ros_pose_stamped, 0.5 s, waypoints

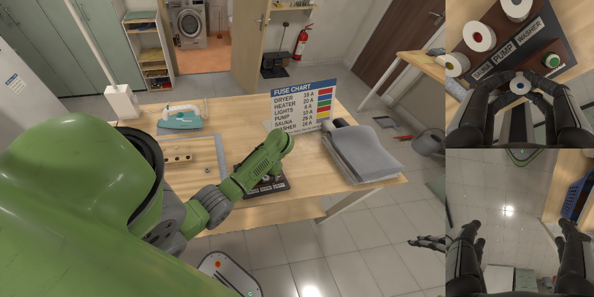R 468 -413 205, 0 1 -100, 58 81 1, 126, tips 18 -74 147, 18 74 147, -18 74 147, -18 -74 147. L 507 118 62, -1 0 -100, 20 -98 0, 11, tips 21 12 145, 18 -15 146, -18 -11 145, -18 14 145. Base. Head 37 53. Camera 92 44 774, 48 37 -80, 60 -80 0
right_pose: {position: {x: 0.4681, y: -0.4135, z: 0.2049}, orientation: {x: 0.307, y: 0.952, z: 0.004, w: 0.000}}
right_gripper: {position: 0.1261}
right_thumb: {thumb_x: 0.0184, thumb_y: -0.0739, thumb_z: 0.1467}
right_index: {index_x: 0.0184, index_y: 0.0737, index_z: 0.1467}
right_middle: {middle_x: -0.0184, middle_y: 0.0737, middle_z: 0.1467}
right_ring: {ring_x: -0.0184, ring_y: -0.0737, ring_z: 0.1467}
left_pose: {position: {x: 0.5073, y: 0.1182, z: 0.0623}, orientation: {x: -0.995, y: -0.100, z: 0.003, w: 0.001}}
left_gripper: {position: 0.0109}
left_thumb: {thumb_x: 0.0206, thumb_y: 0.0124, thumb_z: 0.1449}
left_index: {index_x: 0.0184, index_y: -0.0145, index_z: 0.1457}
left_middle: {middle_x: -0.0184, middle_y: -0.0105, middle_z: 0.1448}
left_ring: {ring_x: -0.0184, ring_y: 0.0138, ring_z: 0.1454}
base: {forward: 0.0000, left: 0.0000, turn_left: 0.000}
head: {pan: 0.648, tilt: 0.920}

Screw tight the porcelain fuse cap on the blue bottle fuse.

right_pose: {position: {x: 0.4684, y: -0.4132, z: 0.2049}, orientation: {x: 0.307, y: 0.952, z: 0.004, w: 0.000}}
right_ring: {ring_x: -0.0184, ring_y: -0.0736, ring_z: 0.1467}
left_pose: {position: {x: 0.5089, y: 0.1184, z: 0.0639}, orientation: {x: -1.000, y: -0.016, z: 0.001, w: 0.000}}
left_gripper: {position: 0.0000}
left_thumb: {thumb_x: 0.0211, thumb_y: 0.0110, thumb_z: 0.1447}
left_index: {index_x: 0.0184, index_y: -0.0080, index_z: 0.1439}
left_middle: {middle_x: -0.0184, middle_y: -0.0085, middle_z: 0.1443}
left_ring: {ring_x: -0.0184, ring_y: 0.0085, ring_z: 0.1439}
base: {forward: 0.0000, left: 0.0002, turn_left: -0.001}
head: {pan: 0.634, tilt: 0.919}
